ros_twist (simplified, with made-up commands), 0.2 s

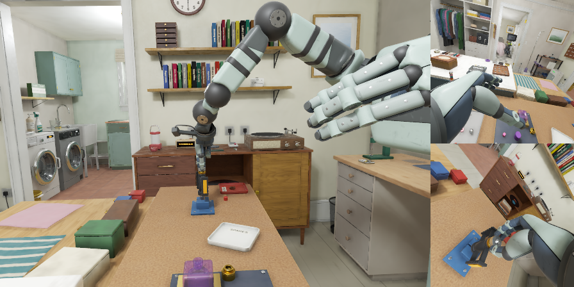R 498 -383 143, 1 0 -100, -11 -99 0, 18, tips 12 21 104, 21 51 106, 6 52 105, -8 35 49. L 419 221 330, 29 -83 -48, -95 -31 -4, 81, tips 13 10 103, 18 -89 104, 3 -89 105, -11 -90 102. Base. Camera 593 450 338, -17 -98 -14, -99 17 -2

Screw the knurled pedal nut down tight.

right_twist: {linear: {x: -0.004, y: -0.002, z: 0.001}, angular: {x: 0.00, y: -0.01, z: -2.00}}
right_gripper: {position: 0.003}
right_thumb: {thumb_x: 0.000, thumb_y: 0.000, thumb_z: 0.000}
right_index: {index_x: 0.000, index_y: 0.000, index_z: 0.000}
right_middle: {middle_x: 0.000, middle_y: 0.000, middle_z: 0.000}
right_ring: {ring_x: 0.000, ring_y: 0.000, ring_z: 0.000}
left_twist: {linear: {x: -0.001, y: 0.002, z: 0.000}, angular: {x: 0.00, y: 0.00, z: 0.00}}
left_gripper: {position: 0.081}
left_thumb: {thumb_x: 0.000, thumb_y: 0.000, thumb_z: 0.000}
left_index: {index_x: 0.000, index_y: 0.000, index_z: 0.000}
left_middle: {middle_x: 0.000, middle_y: 0.000, middle_z: 0.000}
left_ring: {ring_x: 0.000, ring_y: 0.000, ring_z: 0.000}
cmd_vel: {linear: {x: 0.000, y: 0.000}, angular: {z: 0.00}}
